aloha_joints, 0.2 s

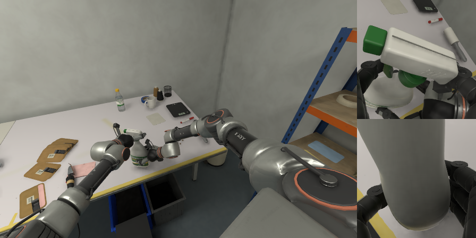R joints 69 35 -114 53 -140 -14 -40, 743 -274 57, 72 45 -53, 54 -84 1, 51, tips 0 -37 144, 23 29 146, 0 32 146, -23 34 146. L joints 59 -18 -72 39 59 -19 104, 745 -271 215, 48 -76 -44, -67 -64 37, 67, tips 0 45 145, 23 -86 142, 0 -39 147, -23 -86 142. Torso joints 840. Base. Head -39 36. Camera 120 -55 787, 63 -50 -59, -63 -78 0
[1.024, -0.312, -1.258, 0.677, 1.030, -0.328, 1.823, 0.53, 0.000, 0.045, 0.145, 0.023, -0.086, 0.142, 0.000, -0.039, 0.147, -0.023, -0.086, 0.142, 1.197, 0.612, -1.995, 0.918, -2.451, -0.238, -0.697, 0.40, 0.000, -0.037, 0.144, 0.023, 0.029, 0.146, 0.000, 0.032, 0.146, -0.023, 0.034, 0.146, 0.840, 0.000, 0.000, 0.000, -0.676, 0.634]

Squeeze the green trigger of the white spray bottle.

[1.020, -0.305, -1.256, 0.688, 0.994, -0.334, 1.846, 0.41, 0.000, 0.015, 0.139, 0.023, -0.089, 0.139, 0.000, 0.003, 0.132, -0.023, -0.089, 0.139, 1.201, 0.623, -1.995, 0.933, -2.446, -0.230, -0.698, 0.29, 0.000, -0.004, 0.134, 0.023, 0.012, 0.141, 0.000, 0.013, 0.141, -0.023, 0.016, 0.142, 0.840, 0.000, 0.000, 0.000, -0.676, 0.634]
